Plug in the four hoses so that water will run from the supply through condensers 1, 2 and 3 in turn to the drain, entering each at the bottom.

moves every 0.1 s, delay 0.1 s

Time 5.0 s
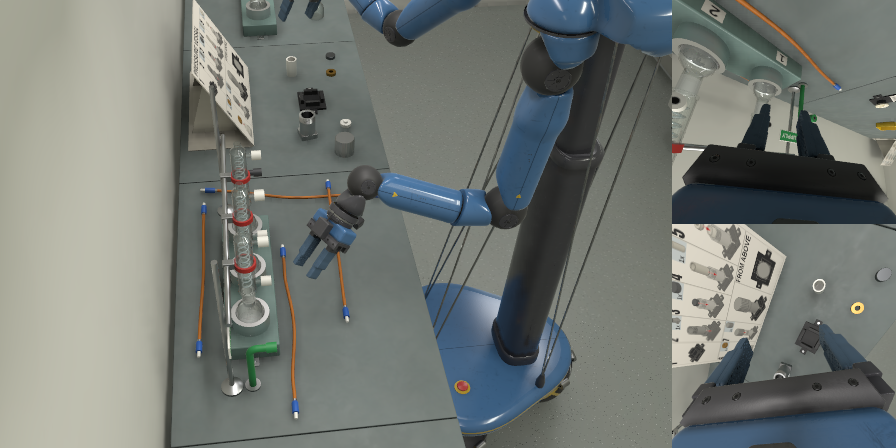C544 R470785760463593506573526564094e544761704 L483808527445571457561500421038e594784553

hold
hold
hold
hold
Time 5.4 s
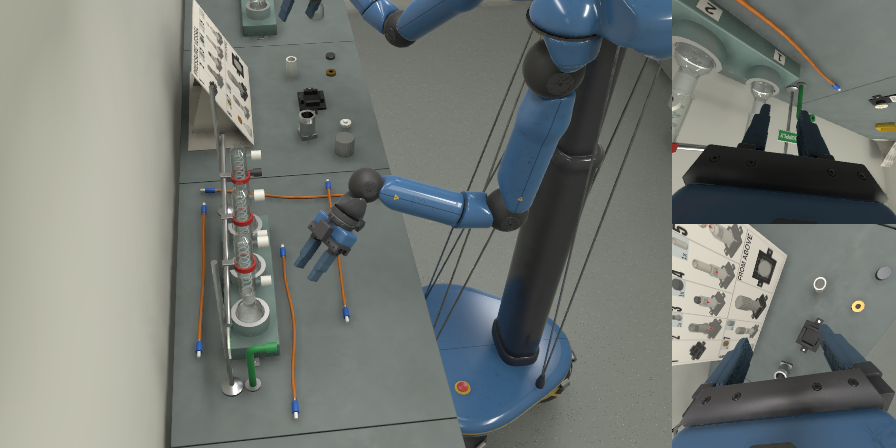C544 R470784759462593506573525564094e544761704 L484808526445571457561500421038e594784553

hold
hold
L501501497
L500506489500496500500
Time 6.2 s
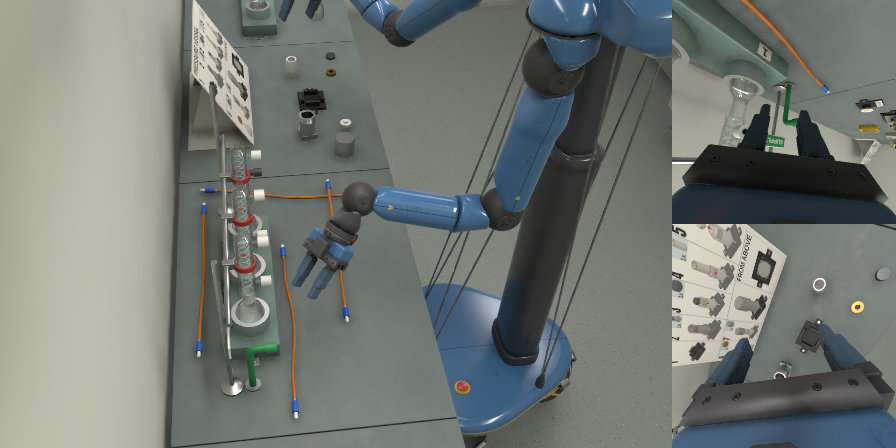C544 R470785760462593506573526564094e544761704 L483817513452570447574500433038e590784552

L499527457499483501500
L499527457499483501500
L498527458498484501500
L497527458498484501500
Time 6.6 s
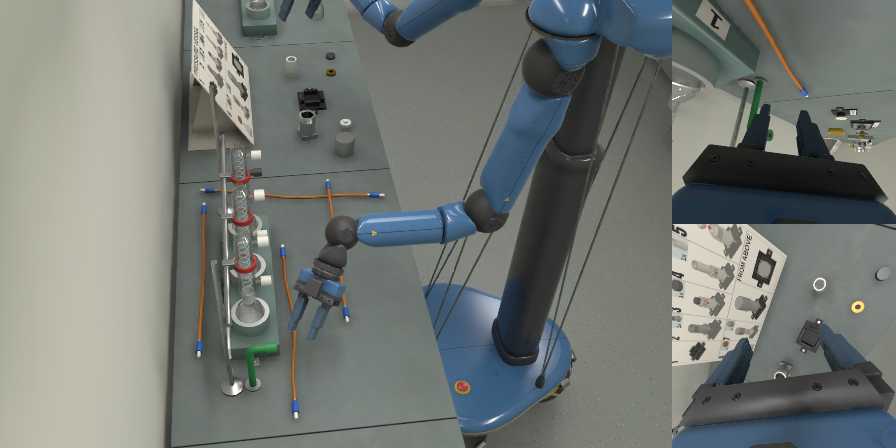C544 R470784760462593506573525564094e544761704 L482828496465569437587500451038e582783550

L497526459499484501500
L497521466499487501500
L497516475499490500500
L498511485500494500500
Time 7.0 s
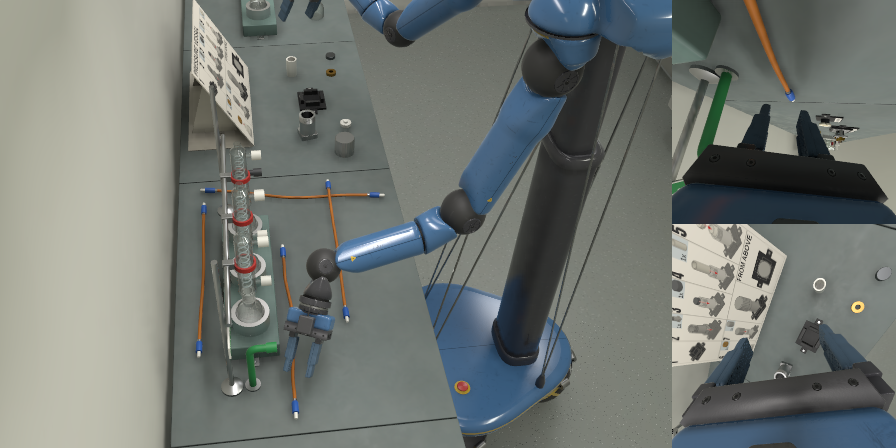C544 R470785760463593506573525564094e544761704 L481838480479567429596500471038e569778544

L499505492500497500500
hold
L500500499
hold
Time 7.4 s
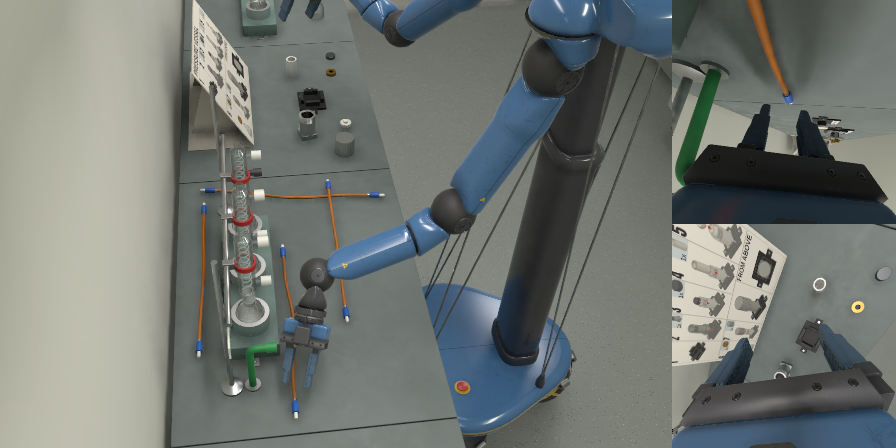C544 R470785760462593506573525564094e544761704 L480841476482567428597500476038e563775542

hold
hold
L498512489500499500500
L496523479
L496521480
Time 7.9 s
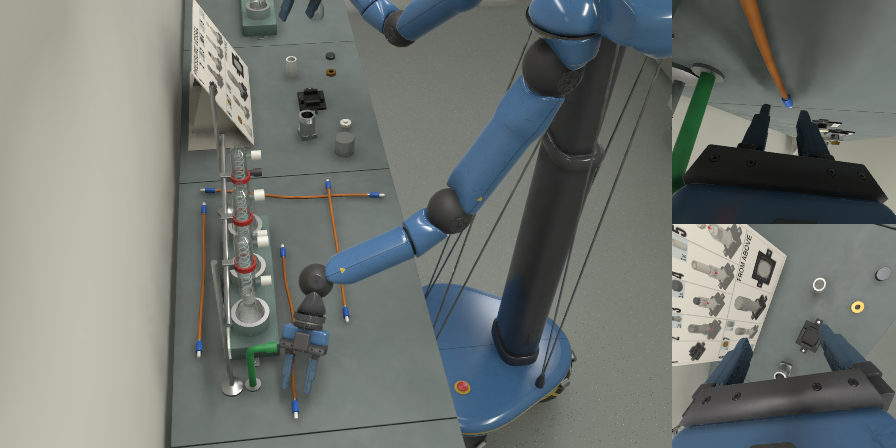C544 R470785760462593506573526564094e544761704 L479844473483567428597500477038e560774540

L499514487
L500506495
L501501499
hold
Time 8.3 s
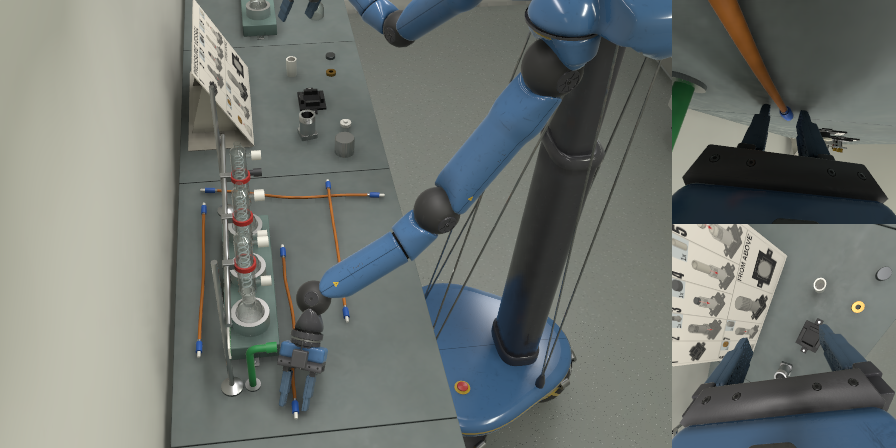C544 R470785760463593506573525564094e544761704 L479850468483567428597500476038e553769535

hold
L500500500500500500462
L500500500
hold
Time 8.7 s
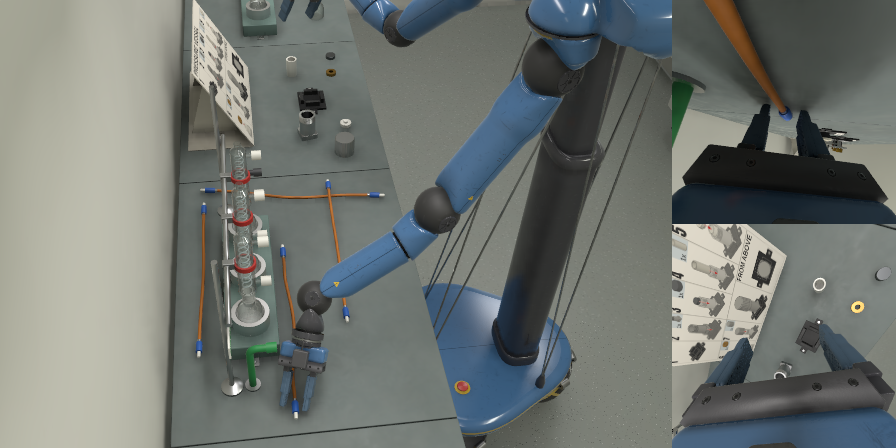C544 R470785760462593506573525564094e544761704 L479850468483567428597500476038e553769535

hold
hold
hold
hold
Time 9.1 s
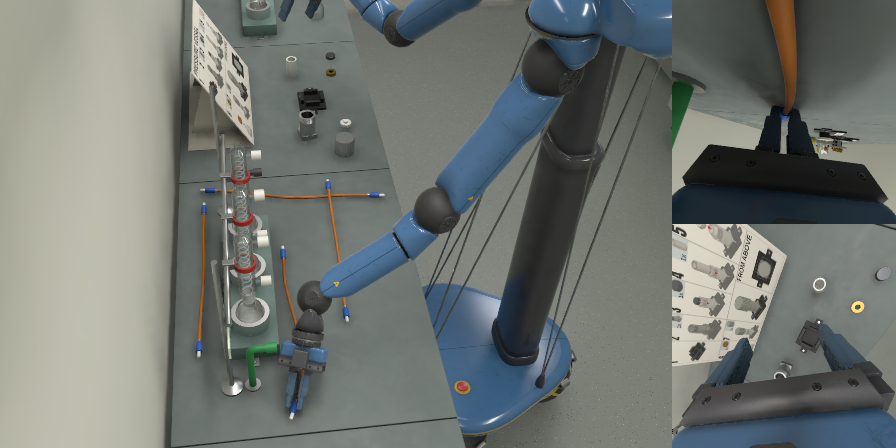C544 R470785760462593506573525564094e544761704 L479850468483567428597500476014e553769535

hold
L501498500
L509492501500502501500
L518484502500503501500
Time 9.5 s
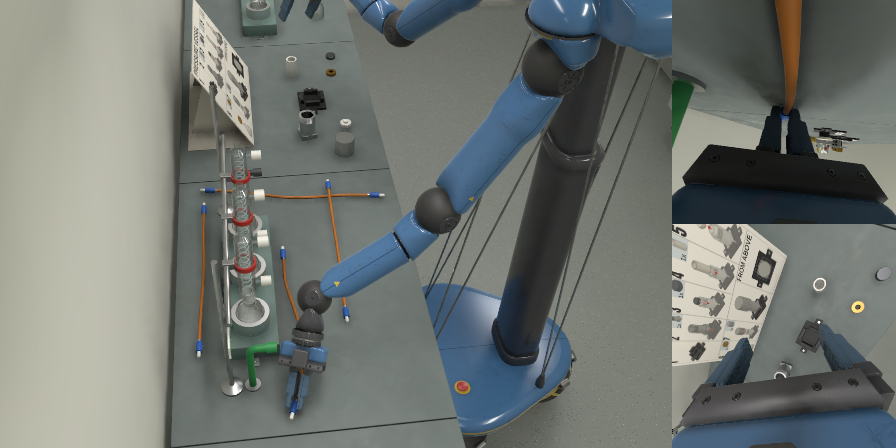C544 R470785760463593506573525564094e544761704 L479849468482567428597500476013e553769535

L526478504500504500500
L529473505500505500500
L532470506499506500500
L534468507499508500500
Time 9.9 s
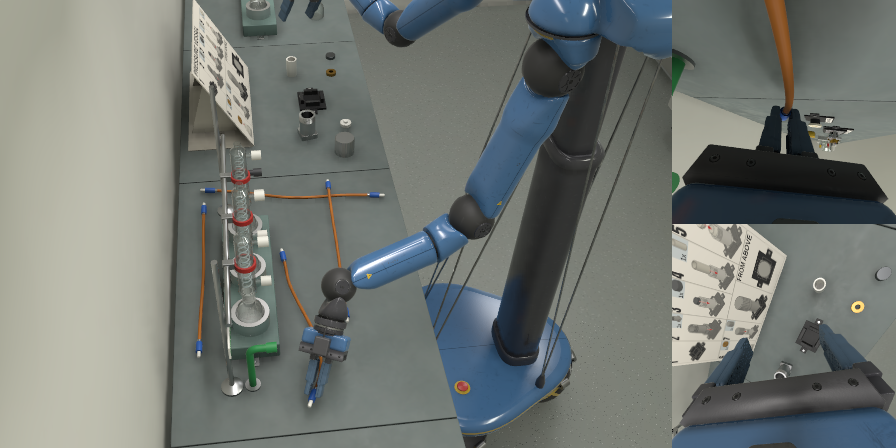C544 R470784760462593506573525564094e544761704 L493837470476567430595501468013e578781544

L533468508499511500500
L529468509499514500500
L522473511500517500500
L512482511500518500500
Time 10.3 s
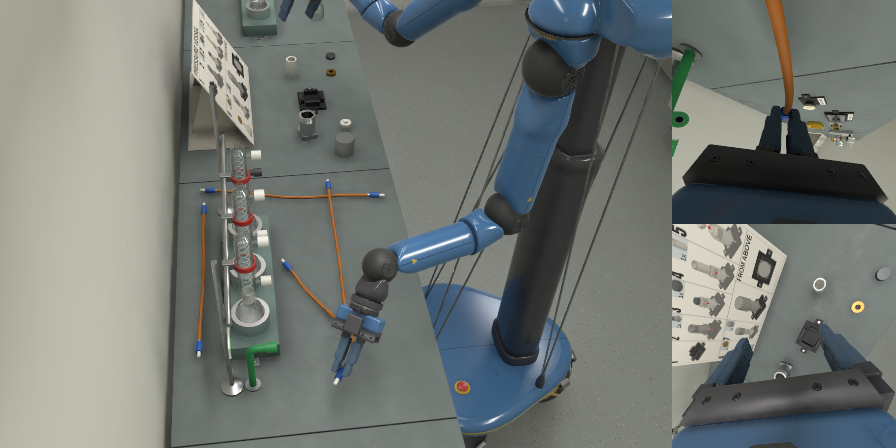C544 R470785760462593506573525564094e544761704 L504825474464567435587501452013e594784550

L501490510500517500500
L494496510500517500500
L490500510500518500500
L488501511499518500500
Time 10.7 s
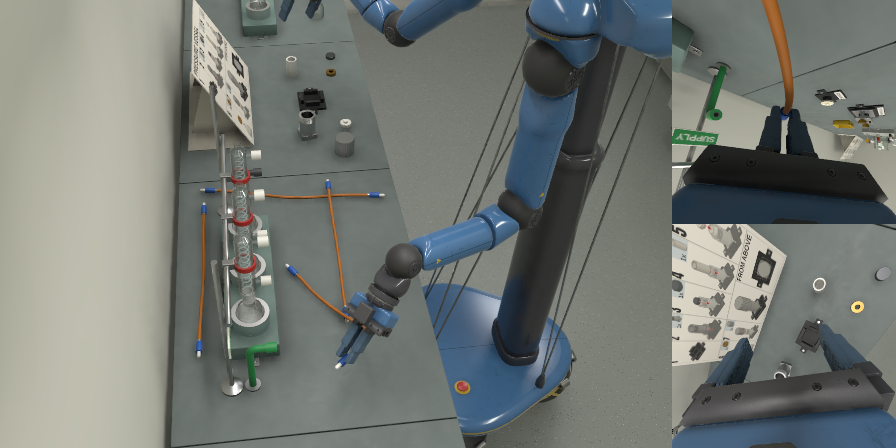C544 R470785760463593506573525564094e544761704 L504821480446567449569501427013e602785554

L489501511500518500500
L489500511500518500500
L489499511500517500500
L489499512500518500500
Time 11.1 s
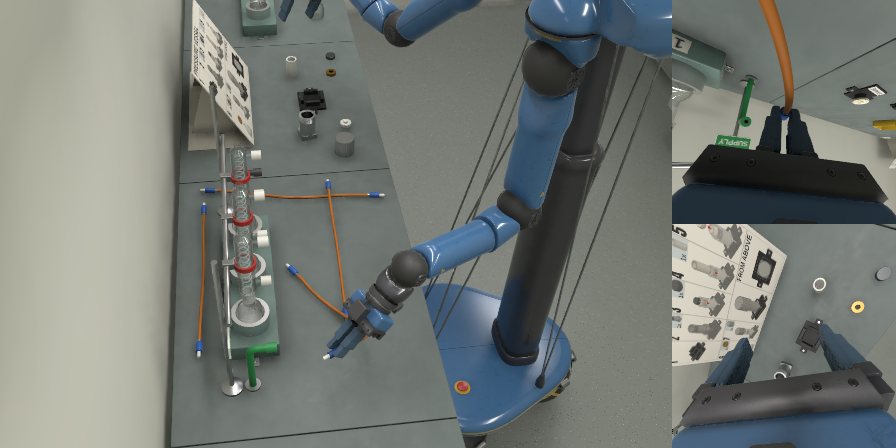C544 R470784760462593506573525564094e544761704 L499821484435567463550500413013e601785554

L485499511500518500500
L479499509500518500500
L476498506500516500500
L477499503500512500500
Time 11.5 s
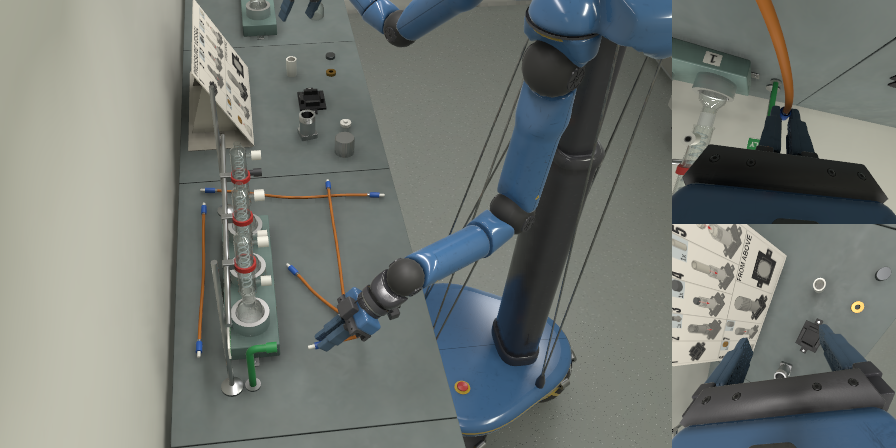C544 R470785760462593506573525564094e544761704 L491821488427566482524500403013e597784550

L482499502500509500500
L489499501500505500500
L495500500500502500500
L498499500500501500500
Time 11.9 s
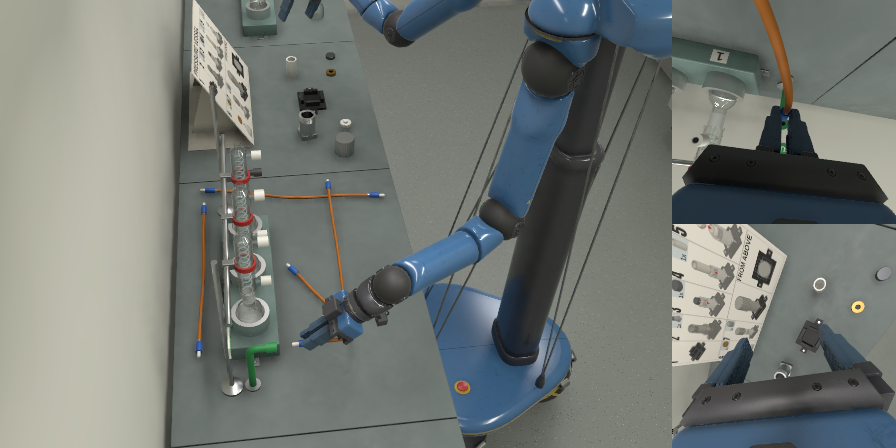C544 R470785760463593506573525564094e544761704 L484821489426566490513500401013e590784545

L499499500
hold
hold
hold
L492497495
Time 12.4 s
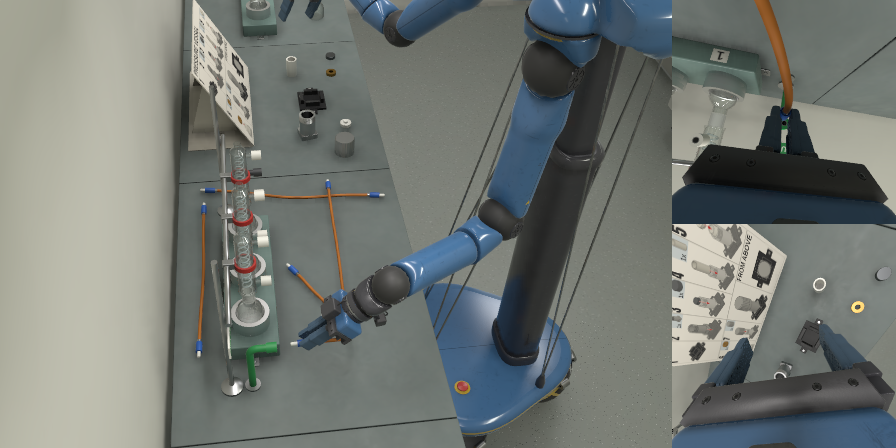C544 R470785760463593506573525564094e544761704 L484820489426566491513500401013e590783545

L484495491
L482496493500501499500
L484499497
L487499499500500501500
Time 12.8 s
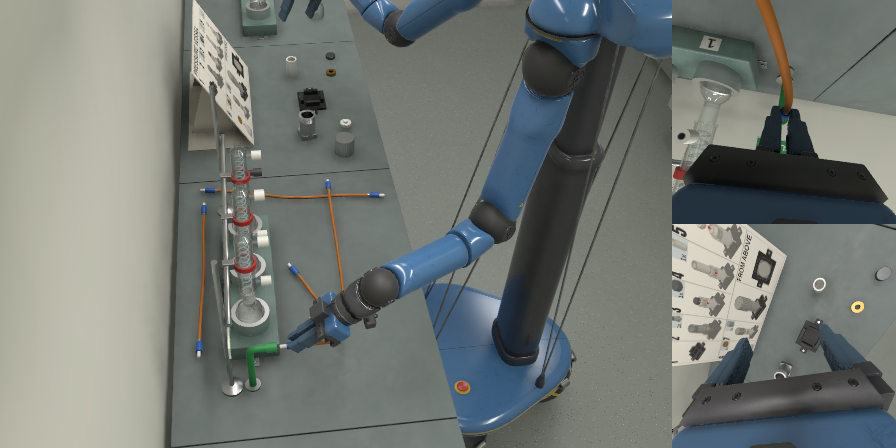C544 R470784760462593506573525564094e544761704 L477819486426567491512500401013e584782541

L489499499
L486498498499500502500
L484498497499500503500
L482498497499500504500
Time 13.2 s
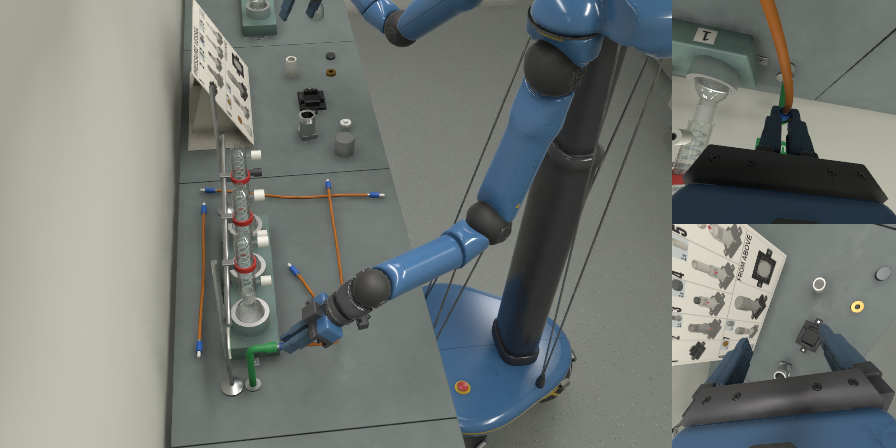C544 R471784760462592506572526564094e544761704 L474819486426567491512500401013e581781539

L479498497499500504500
L480498497
L485498497
L494498498499500502500
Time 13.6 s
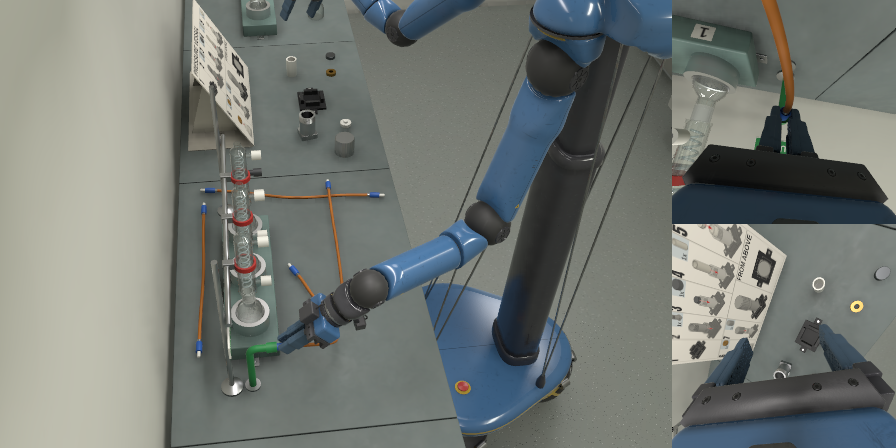C544 R471784760462592506572526564094e544761704 L473819486426567491512500401013e580781538

L502498500500500500500
L503499501500500500500
L502499502500500500500
L501499501
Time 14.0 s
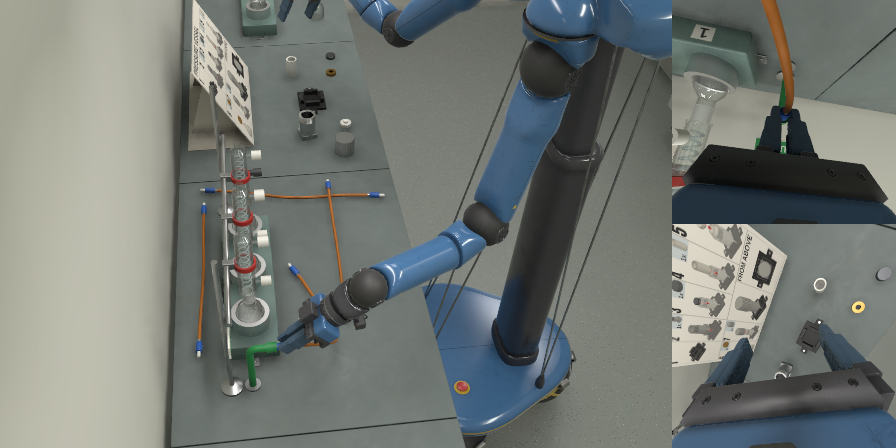C544 R470785760463593506573525564094e544761704 L473819486427567491512500401013e581781539

hold
L501499501500500500525
hold
hold
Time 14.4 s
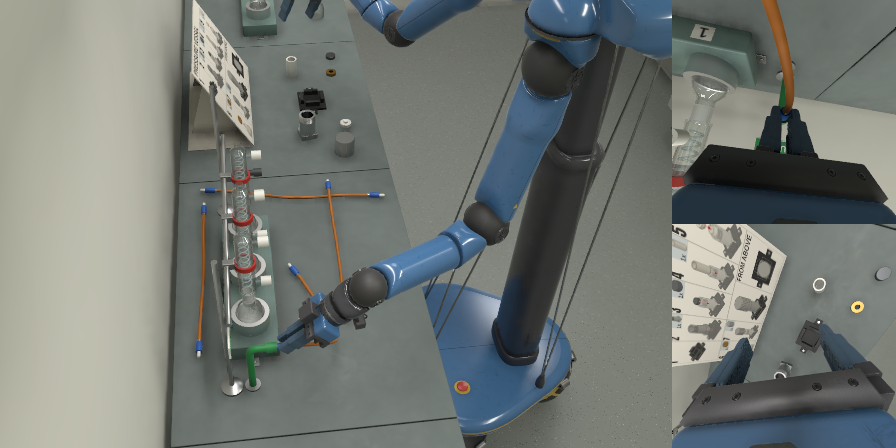C544 R470784760463593506573525564094e544761704 L473819486427567490513500401013e580781539

hold
hold
hold
L502499501500501500500
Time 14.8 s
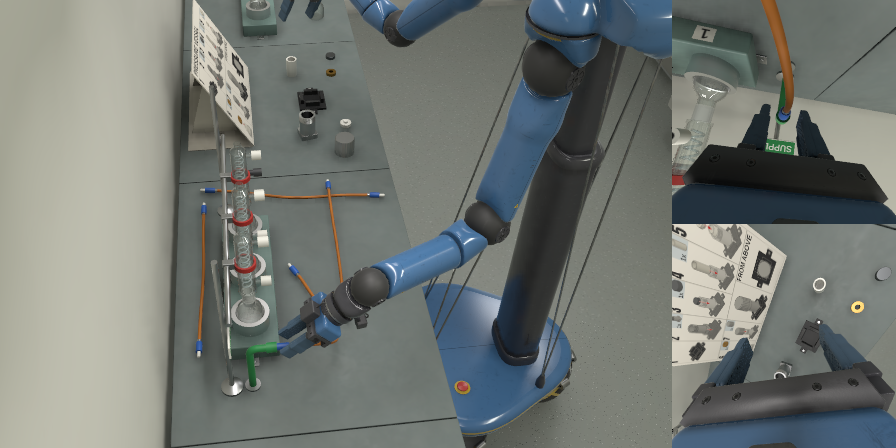C544 R470784760462592506573525564094e544761704 L474819486427567490513500401038e581781539

L510494504500503500500
L520489509500506500500
L525490522500511500500
L525493536500516500500
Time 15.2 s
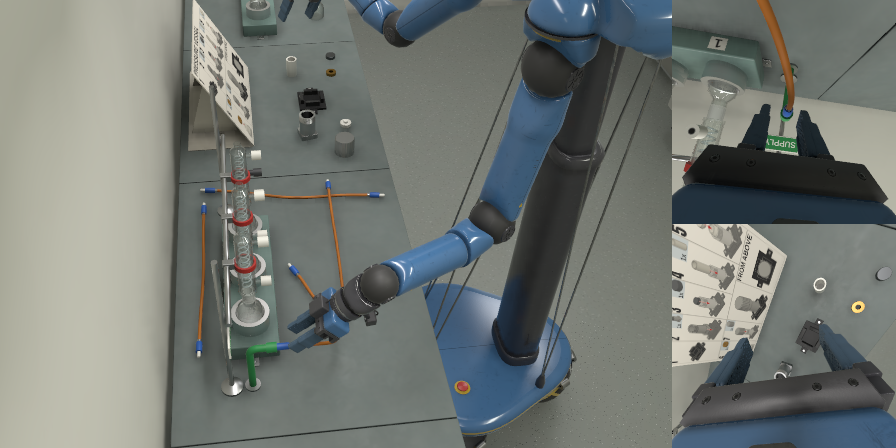C544 R470785760463593506573525564094e544761704 L479816489426567496505500400038e584782541

L517500545500517499500
L507508551500518499500
L500514552500518500500
L497518551501517500500
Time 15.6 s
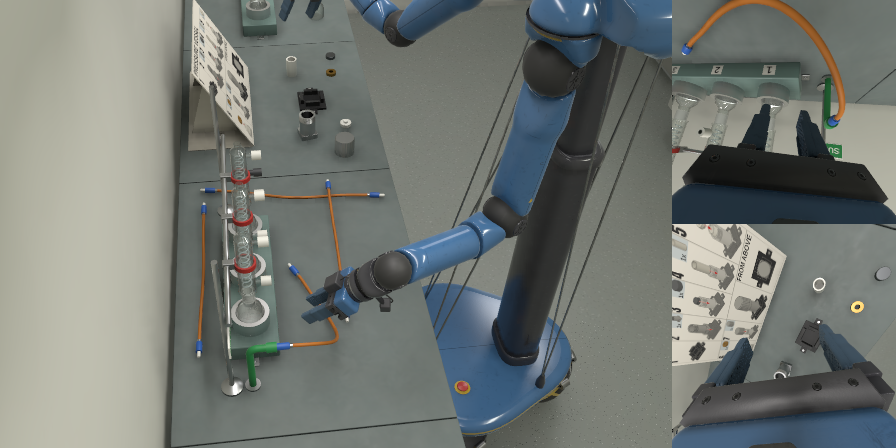C544 R470784760462592506573525564094e544761704 L486817510428568515479499402038e592784547

L496520550501516499500
L495520550500516499500
L495520549500516500500
L495520548500516500500
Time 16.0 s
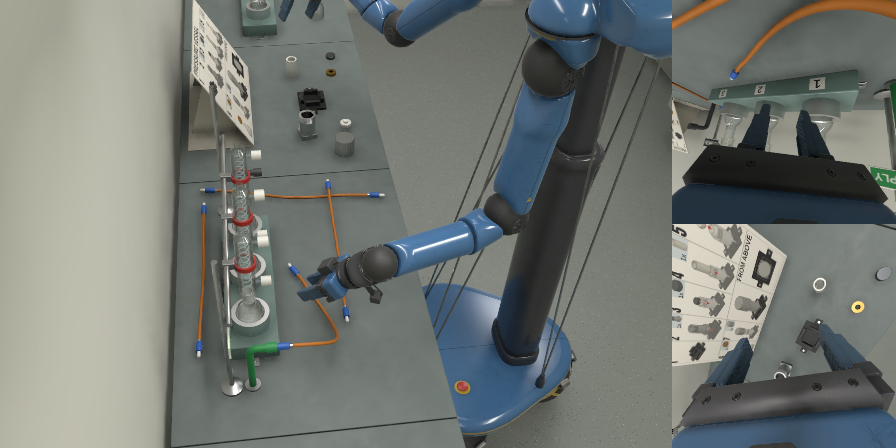C544 R470784760463593506573525564094e544761704 L483826533435569532455500411038e593784550

L494522547500516499500
L493522546500516499500
L494519537500514500500
L495516526500510500500
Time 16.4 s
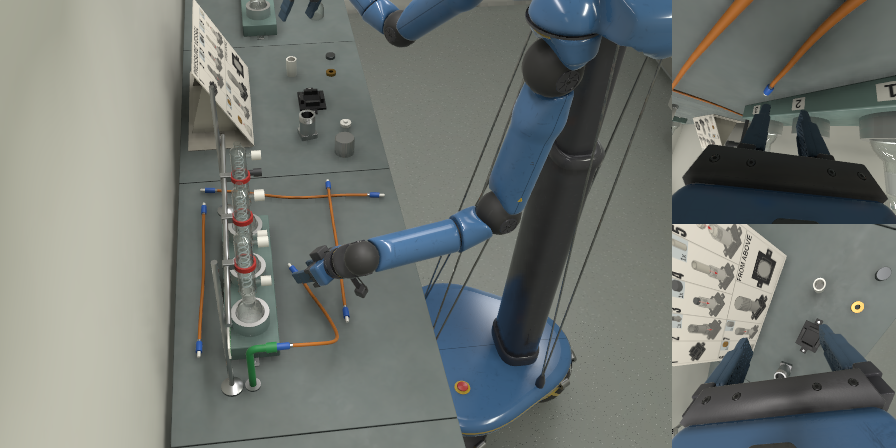C544 R470785760463593506573525564094e544761704 L480837555446569548433500426038e588784550

L497511515500506500500
L498505508500503500500
L499502503500502500500
L500501501
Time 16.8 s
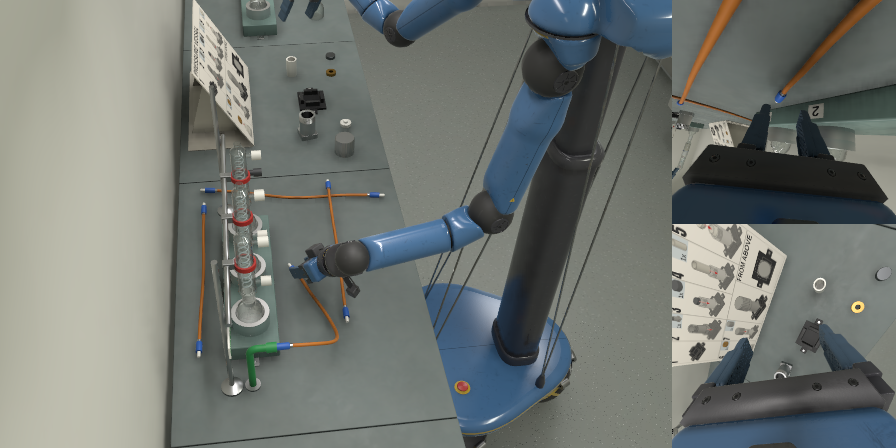C544 R470784760462593506573525564094e544761704 L479840560450569551428500430038e585783549

hold
hold
hold
L493512509
L488523518
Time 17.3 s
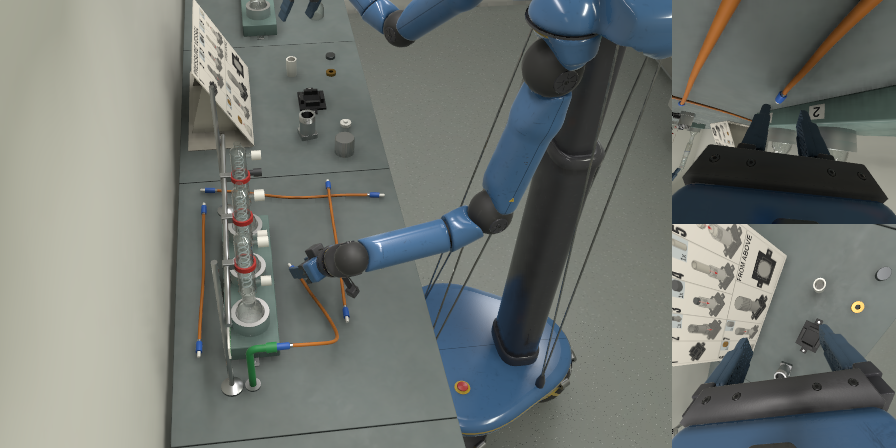C544 R470784760462593506573525564094e544761704 L479841560450569552428500430038e585783549

L490521516
L493514510
L497507505
hold
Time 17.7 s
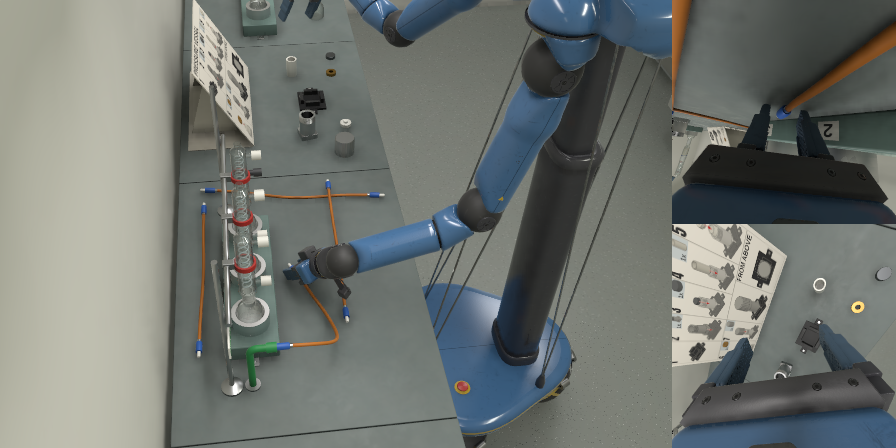C544 R470785760463593506573525564094e544761704 L475850567450569552428500430038e578782550

hold
hold
hold
L500500500500499500462
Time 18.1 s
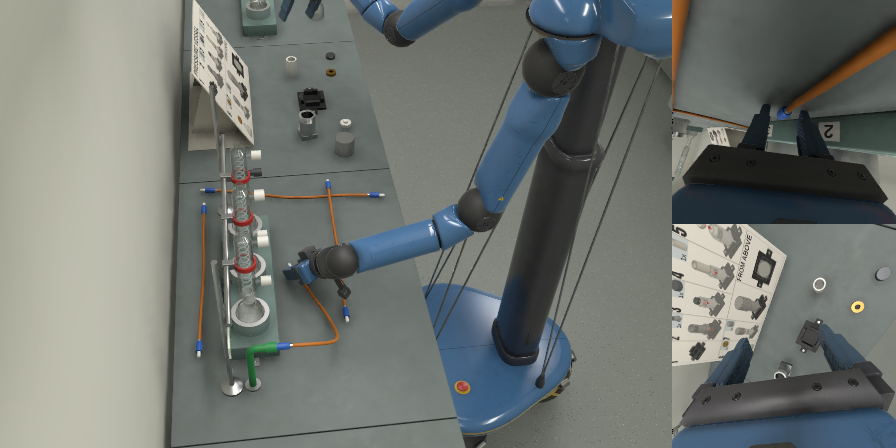C544 R470784760462593506573525564094e544761704 L475850566450569552428500430038e578782550

hold
L500499500500500500500
hold
hold
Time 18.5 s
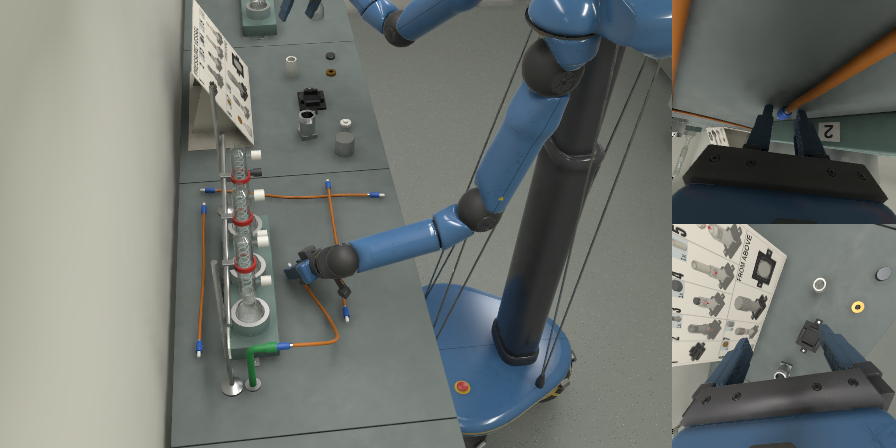C544 R470785760463593506573525564094e544761704 L475850567449569551429500430024e579782550

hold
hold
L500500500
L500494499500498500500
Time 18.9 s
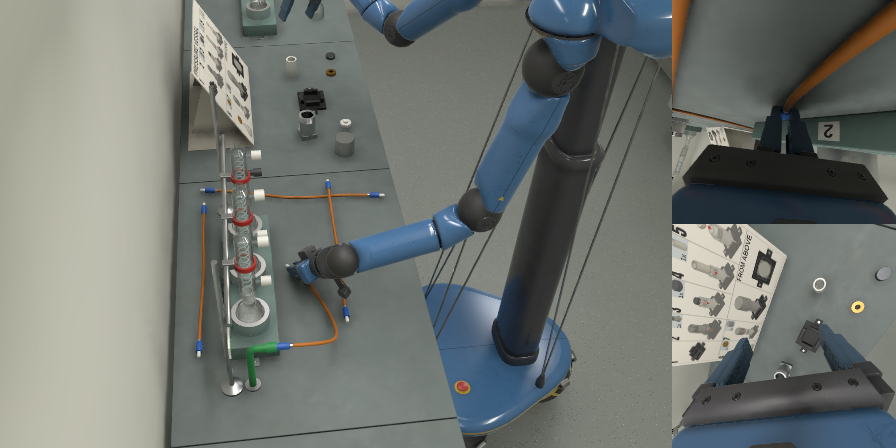C544 R470785760463593506573525564094e544761704 L475850567449569551429500430013e579782550

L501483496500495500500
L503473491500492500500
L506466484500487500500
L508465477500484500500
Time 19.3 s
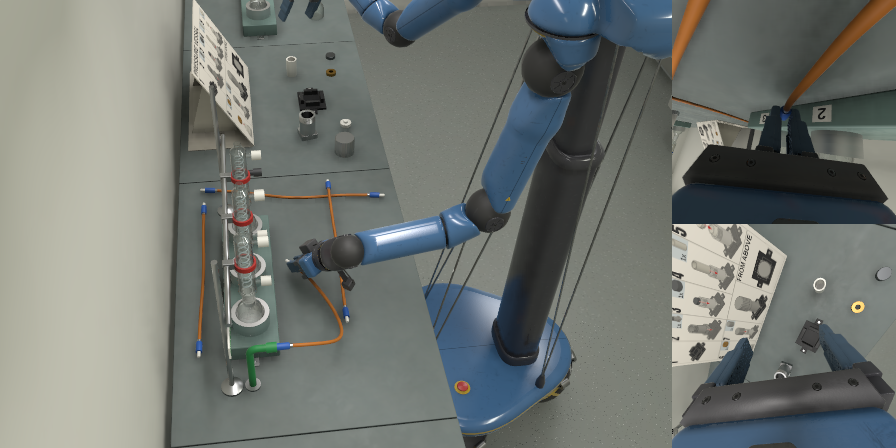C544 R470785760463593506573525564094e544761704 L475841563445570546436500423014e583783550

L510469473501484500500
L511472471501483500500
L511474469500483500500
L510475469500484500500
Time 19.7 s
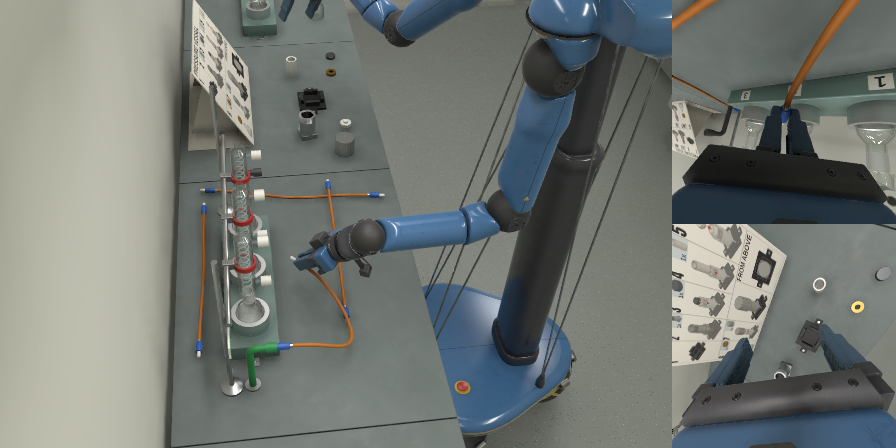C544 R470784760462593506573525564094e544761704 L481826549434570528461500408013e597784553

L510476469500484500500
L509477469500483500500
L508477469500483500500
L504478469499484500500
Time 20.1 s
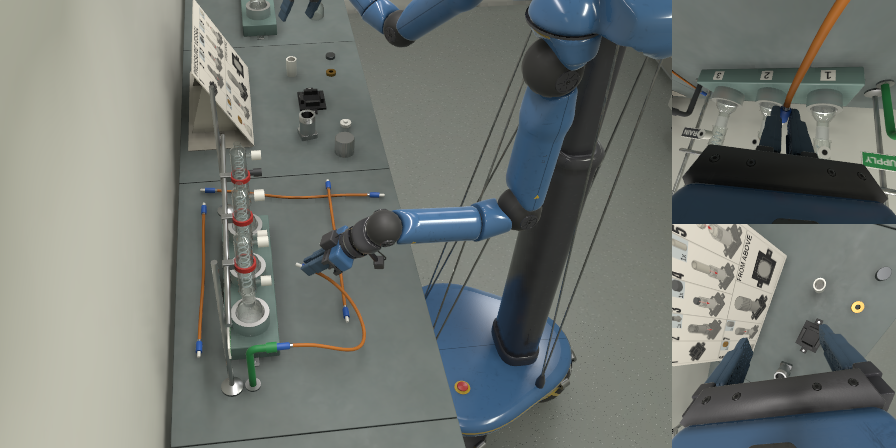C544 R470784760462593506573525564094e544761704 L485815535429569511486501401013e602785554

L497481472499484500500
L492486477500485500500
L488491484500488500500
L488494491500492500500
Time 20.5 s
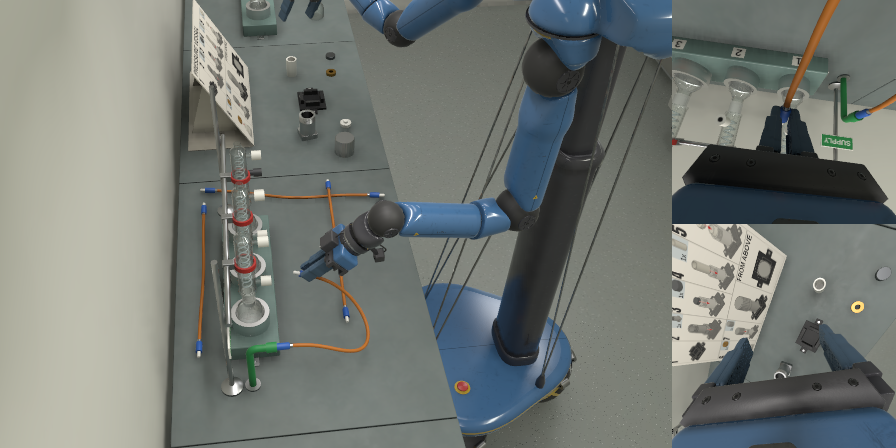C544 R470784760462593506573525564094e544761704 L482808525428570495508500400013e598785553

L492497496500495500500
L496499498500497500500
L498499499
hold
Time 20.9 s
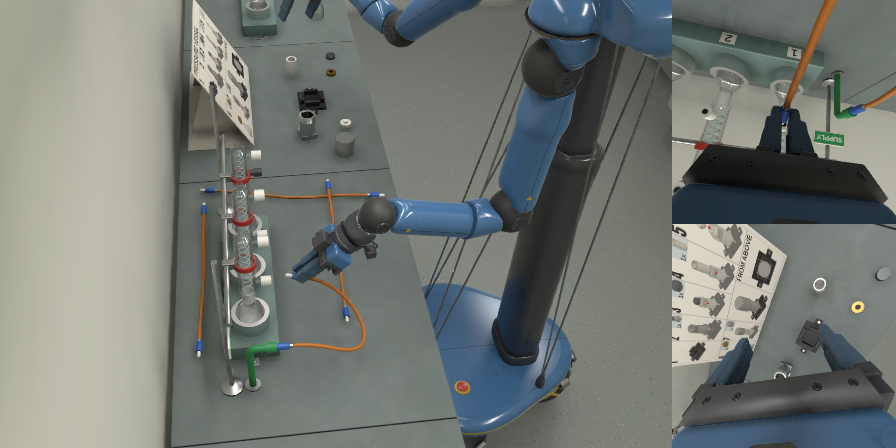C544 R470785760463593506573525564094e544761704 L479808524429570491513501401013e596784552

hold
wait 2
L497500498500500494500
L494499496501500487500
L493498496502500485500
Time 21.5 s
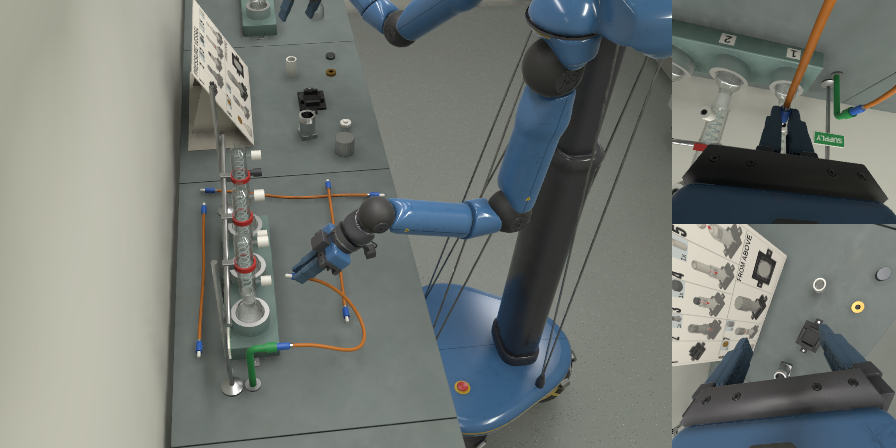C544 R470784760462592506573525564094e544761704 L479807523433574491513500401013e590784550

L493499497502500485500
L494498497502500485500
L494497497502500486500
L491498497501500491500
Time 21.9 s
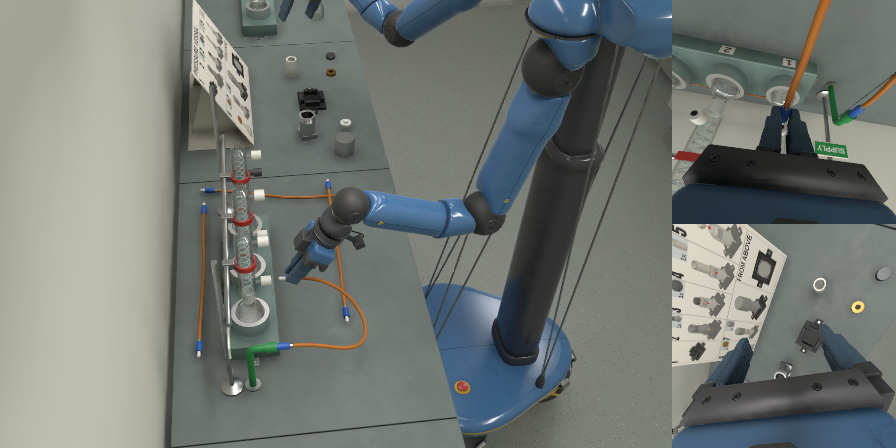C544 R470785760463593506573525564094e544761704 L476807522449586493513500401013e578782547

L488499498
L488499499500500501500
L489499498
L490499498499500502500
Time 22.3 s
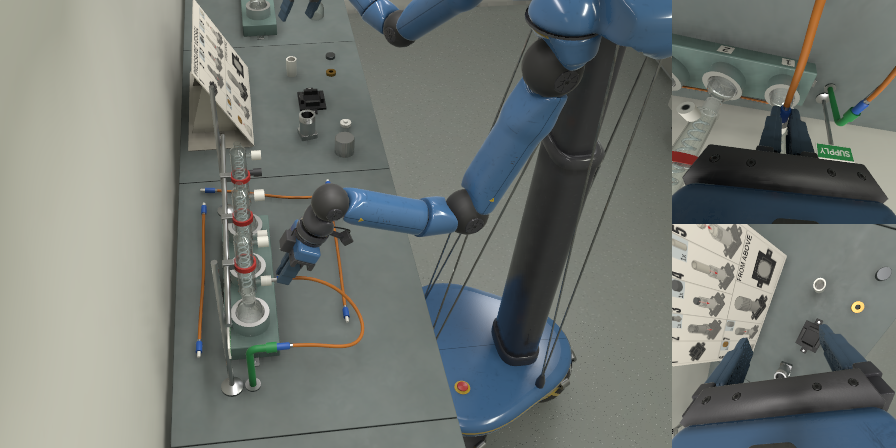C544 R470785760463593506573525564094e544761704 L471807521456590494513500401013e570779545

L489499498499500503500
hold
hold
L495499499500500502500
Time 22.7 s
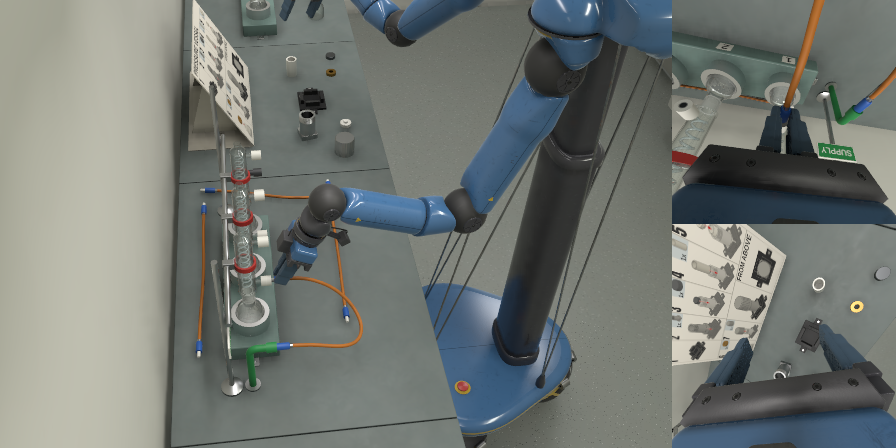C544 R471784760462592506572526564094e544761704 L470807521456590494513500401013e568778545

L497499499500500501500
L498499499
L498499499500500501500
hold
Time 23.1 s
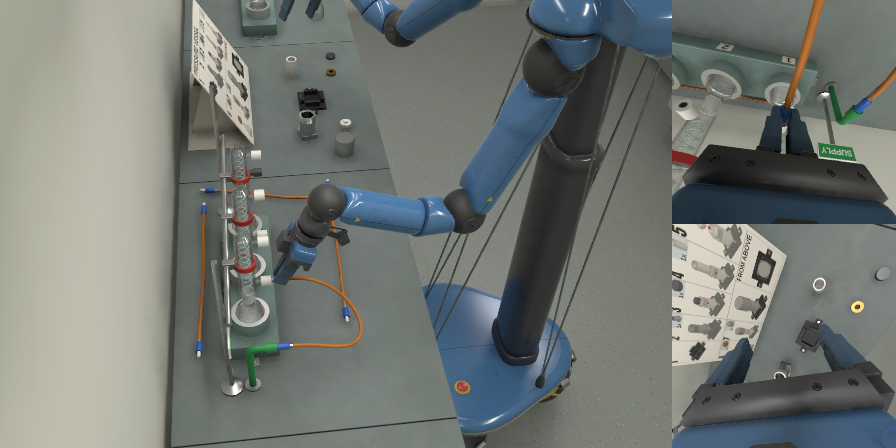C544 R470784760462592506573525564094e544761704 L470807521457590494513500401013e568778545

hold
L497499500500500501514
hold
hold
hold
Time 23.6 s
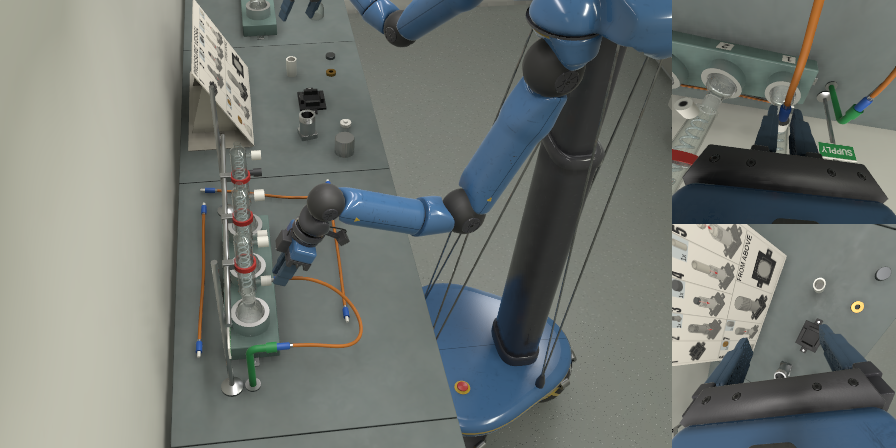C544 R470784760462593506573525564094e544761704 L469806521457590494512500401026e568778545

hold
hold
L501500499500500502500
L501500499499500505500
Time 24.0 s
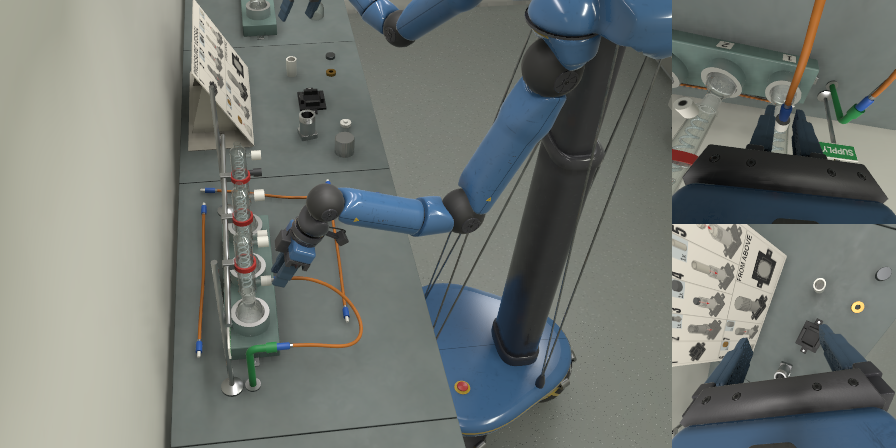C544 R470785760463593506573525564094e544761704 L469807521455589494512500401027e569778545

L501500500499500509500
L501500500499500512500
L501500500498500513500
L501500500498500513500
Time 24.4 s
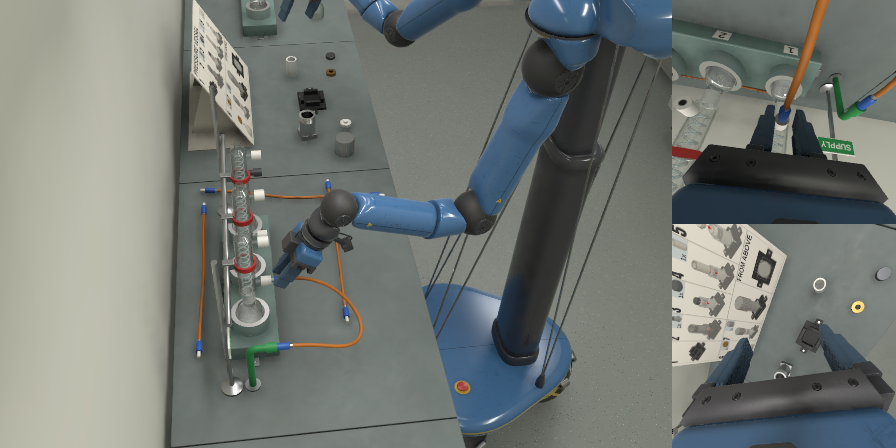C544 R470785760463593506573525564094e544761704 L470807521442581492513500401027e578781547

L501500500498500512500
L501500500499500510500
L501500500499500507500
L500500500499500504500
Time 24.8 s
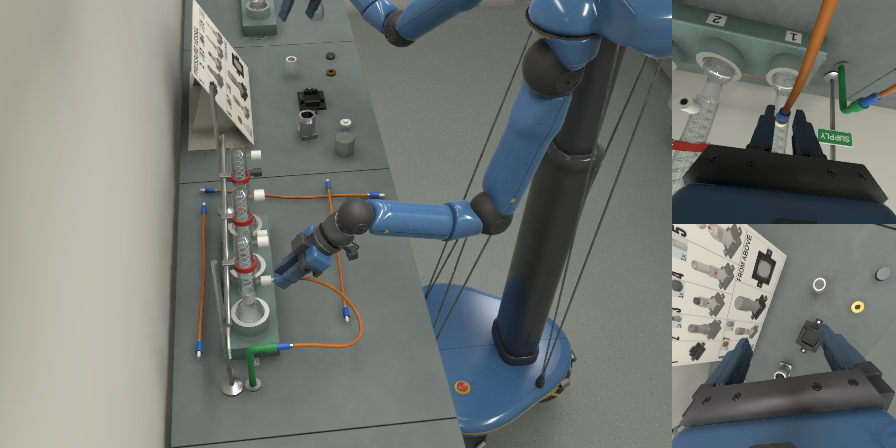C544 R470784760462593506573525564094e544761704 L470807521430571491513500401027e586783549

L500500500500500502500
L500500500500500501500
hold
hold
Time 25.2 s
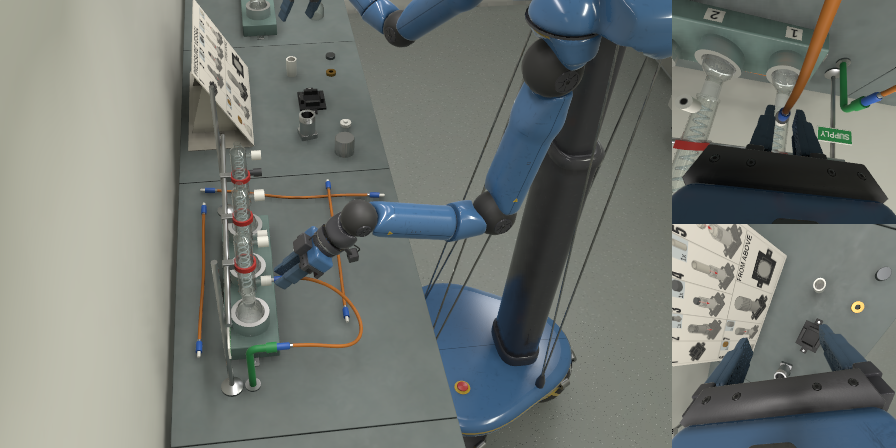C544 R470785760462593506573525564094e544761704 L470807521429569491513500401027e586783549

hold
hold
L502500501
L504500501501500500500
L503500501
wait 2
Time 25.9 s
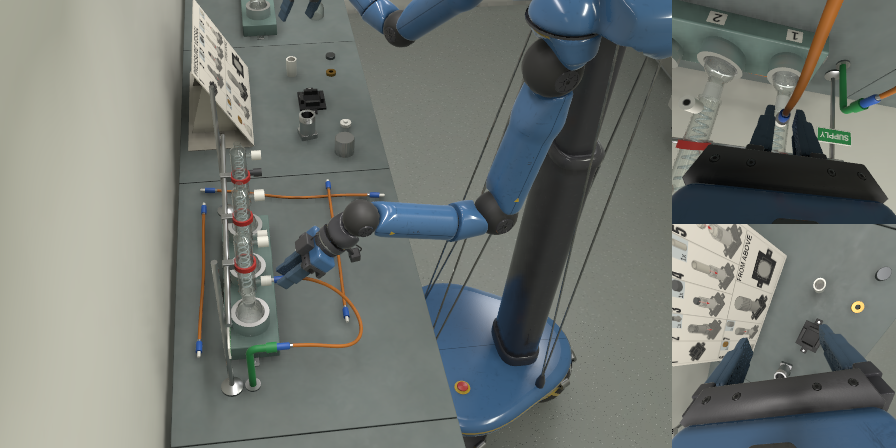C544 R470784760462593506573525564094e544761704 L471807521429569491513500401027e587783549

L500500500500500500473
hold
hold
hold
L500499500
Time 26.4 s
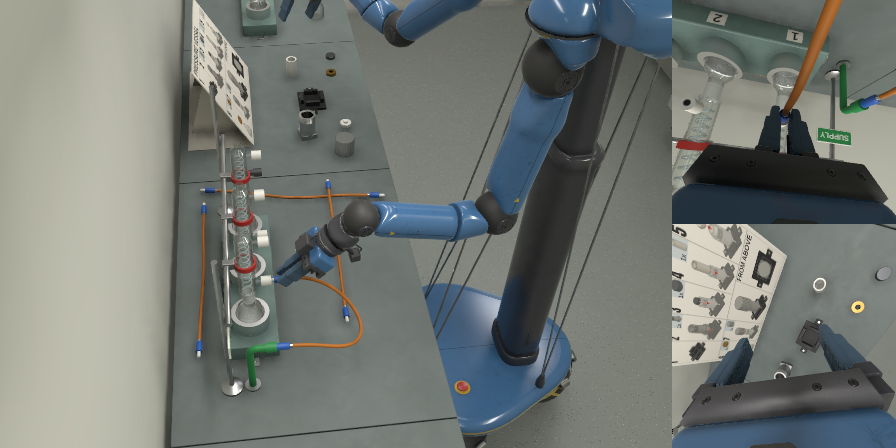C544 R470785760463593506573525564094e544761704 L471807521429570491513500401014e587783549

hold
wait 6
L500499500499500502500
L499499499499501503500
L496498499499501503500
